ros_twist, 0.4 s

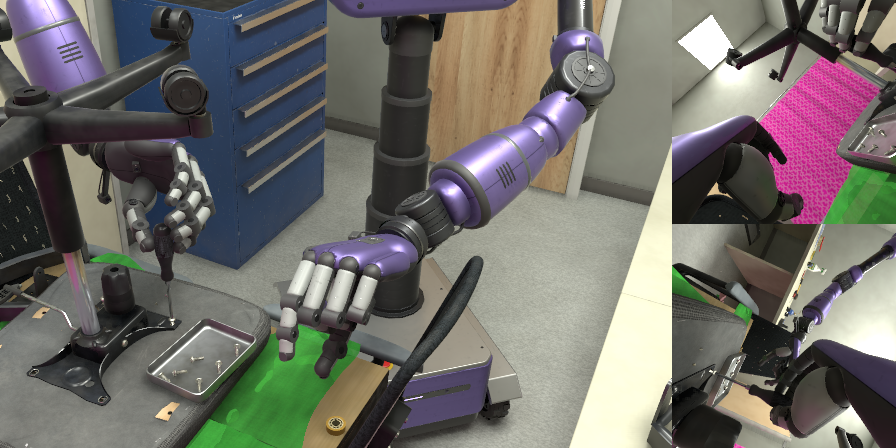R 530 -657 913, 96 -16 -23, 18 98 7, 26, tips 25 55 218, 37 106 219, 6 108 219, -21 102 213, -48 106 191. L 811 -475 847, 55 -51 -66, -27 64 -72, 45, tips 27 -33 218, 27 -132 220, 11 -76 130, -17 -70 116, -37 -68 104. Camera 1647 -705 1605, -81 26 -52, 29 96 2

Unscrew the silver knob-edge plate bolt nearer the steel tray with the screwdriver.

right_twist: {linear: {x: 0.000, y: -0.009, z: 0.000}, angular: {x: 0.00, y: 0.01, z: 0.80}}
right_gripper: {position: 0.011}
right_thumb: {thumb_x: 0.004, thumb_y: 0.001, thumb_z: 0.002}
right_index: {index_x: 0.000, index_y: 0.000, index_z: 0.000}
right_middle: {middle_x: 0.000, middle_y: 0.000, middle_z: 0.000}
right_ring: {ring_x: 0.000, ring_y: 0.000, ring_z: 0.000}
right_little: {little_x: 0.000, little_y: 0.000, little_z: 0.000}
left_twist: {linear: {x: 0.000, y: 0.000, z: 0.000}, angular: {x: 0.00, y: 0.00, z: 0.00}}
left_gripper: {position: 0.045}
left_thumb: {thumb_x: 0.000, thumb_y: 0.000, thumb_z: 0.000}
left_index: {index_x: 0.000, index_y: 0.000, index_z: 0.000}
left_middle: {middle_x: 0.000, middle_y: 0.000, middle_z: 0.000}
left_ring: {ring_x: 0.000, ring_y: 0.000, ring_z: 0.000}
left_little: {little_x: 0.000, little_y: 0.000, little_z: 0.000}
